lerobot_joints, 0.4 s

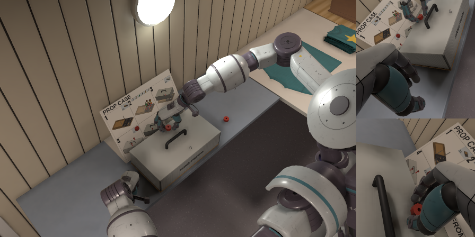R joints 124 21 -109 92 78 -39 30, 767 141 934, 0 0 -100, 64 77 0, 31, tips 21 32 153, 30 83 154, 6 84 154. L joints 86 92 -65 110 109 -51 -35, 590 493 969, 1 0 -100, -71 70 -1, 34, tips 21 -31 154, 30 -85 155, 6 -86 155. Torso joints 434. Base. Camera -2 802 2230, 46 -44 -77, -68 -73 0
{"right_j1.pos": 124.4, "right_j2.pos": 20.6, "right_j3.pos": -108.9, "right_j4.pos": 92.5, "right_j5.pos": 77.6, "right_j6.pos": -39.2, "right_j7.pos": 30.1, "right_grip.pos": 26, "right_thumb_x.pos": 21.1, "right_thumb_y.pos": 32.3, "right_thumb_z.pos": 152.8, "right_index_x.pos": 30.4, "right_index_y.pos": 82.9, "right_index_z.pos": 154.0, "right_middle_x.pos": 5.5, "right_middle_y.pos": 83.8, "right_middle_z.pos": 154.1, "left_j1.pos": 85.9, "left_j2.pos": 92.2, "left_j3.pos": -64.8, "left_j4.pos": 109.9, "left_j5.pos": 109.1, "left_j6.pos": -50.9, "left_j7.pos": -35.0, "left_grip.pos": 29, "left_thumb_x.pos": 21.3, "left_thumb_y.pos": -31.1, "left_thumb_z.pos": 153.7, "left_index_x.pos": 29.8, "left_index_y.pos": -85.3, "left_index_z.pos": 154.6, "left_middle_x.pos": 6.0, "left_middle_y.pos": -85.7, "left_middle_z.pos": 154.6, "t1.pos": 434.3, "forward.pos": 0.0, "left.pos": 0.0, "turn_left.pos": 0.0}

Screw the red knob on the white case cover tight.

{"right_j1.pos": 115.4, "right_j2.pos": 21.4, "right_j3.pos": -96.4, "right_j4.pos": 84.2, "right_j5.pos": 100.0, "right_j6.pos": -46.6, "right_j7.pos": -18.0, "right_grip.pos": 26, "right_thumb_x.pos": 21.2, "right_thumb_y.pos": 32.1, "right_thumb_z.pos": 152.8, "right_index_x.pos": 30.4, "right_index_y.pos": 82.4, "right_index_z.pos": 154.0, "right_middle_x.pos": 5.5, "right_middle_y.pos": 83.8, "right_middle_z.pos": 154.1, "left_j1.pos": 86.0, "left_j2.pos": 92.2, "left_j3.pos": -64.7, "left_j4.pos": 109.9, "left_j5.pos": 109.1, "left_j6.pos": -51.1, "left_j7.pos": -34.9, "left_grip.pos": 28, "left_thumb_x.pos": 21.4, "left_thumb_y.pos": -31.1, "left_thumb_z.pos": 153.7, "left_index_x.pos": 29.8, "left_index_y.pos": -85.3, "left_index_z.pos": 154.5, "left_middle_x.pos": 6.0, "left_middle_y.pos": -85.1, "left_middle_z.pos": 154.6, "t1.pos": 433.1, "forward.pos": 0.0, "left.pos": -0.2, "turn_left.pos": 0.0}
